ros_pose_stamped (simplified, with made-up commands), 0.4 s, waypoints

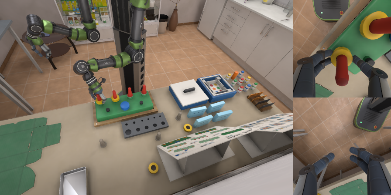R 397 -391 212, 0 0 -100, -37 93 0, 37, tips 0 -28 146, 12 27 147, -12 26 147. L 442 140 102, 0 1 -100, 8 100 1, 47, tips 0 32 145, 12 -31 146, -12 -32 146. Base. Camera 778 655 814, -56 -29 -78, -50 86 4
right_pose: {position: {x: 0.3968, y: -0.3910, z: 0.2119}, orientation: {x: 0.190, y: -0.982, z: 0.000, w: 0.000}}
right_gripper: {position: 0.0373}
right_thumb: {thumb_x: 0.0000, thumb_y: -0.0280, thumb_z: 0.1456}
right_index: {index_x: 0.0115, index_y: 0.0266, index_z: 0.1467}
right_middle: {middle_x: -0.0115, middle_y: 0.0263, middle_z: 0.1470}
left_pose: {position: {x: 0.4422, y: 0.1397, z: 0.1024}, orientation: {x: 0.041, y: 0.999, z: 0.004, w: 0.002}}
left_gripper: {position: 0.0467}
left_thumb: {thumb_x: 0.0000, thumb_y: 0.0324, thumb_z: 0.1452}
left_index: {index_x: 0.0115, index_y: -0.0309, index_z: 0.1465}
left_middle: {middle_x: -0.0115, middle_y: -0.0318, middle_z: 0.1463}
base: {forward: 0.0000, left: 0.0000, turn_left: 0.000}

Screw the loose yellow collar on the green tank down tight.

right_pose: {position: {x: 0.3967, y: -0.3909, z: 0.2120}, orientation: {x: 0.190, y: -0.982, z: 0.000, w: 0.001}}
right_gripper: {position: 0.0376}
right_thumb: {thumb_x: 0.0000, thumb_y: -0.0289, thumb_z: 0.1456}
right_index: {index_x: 0.0115, index_y: 0.0271, index_z: 0.1468}
right_middle: {middle_x: -0.0115, middle_y: 0.0262, middle_z: 0.1470}
left_pose: {position: {x: 0.4425, y: 0.1394, z: 0.1018}, orientation: {x: 0.321, y: 0.947, z: 0.002, w: -0.001}}
left_gripper: {position: 0.0287}
left_thumb: {thumb_x: 0.0000, thumb_y: 0.0151, thumb_z: 0.1402}
left_index: {index_x: 0.0115, index_y: -0.0178, index_z: 0.1434}
left_middle: {middle_x: -0.0115, middle_y: -0.0188, middle_z: 0.1433}
base: {forward: 0.0000, left: 0.0001, turn_left: 0.000}
